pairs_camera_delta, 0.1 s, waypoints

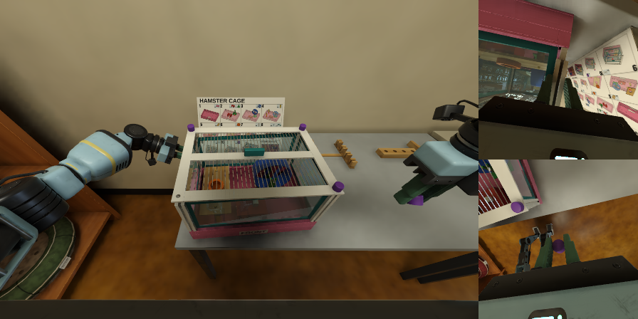R 330 72 306, 0 69 72, 100 0 1, 21. L -189 -13 650, 84 31 45, -9 -73 68, 23. Base. Head 0 45. Camera 1354, 0 -71 -71

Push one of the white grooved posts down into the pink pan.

R: position x=+0 y=+0 z=+0 grip=-21 | L: position x=+0 y=-1 z=-1 rotation rx=+0.1 ry=+0.3 rz=-0.5 grip=-23 | base forward=+0 left=-1 turn_left=+0.0 | head pan=-0.1 tilt=+0.0
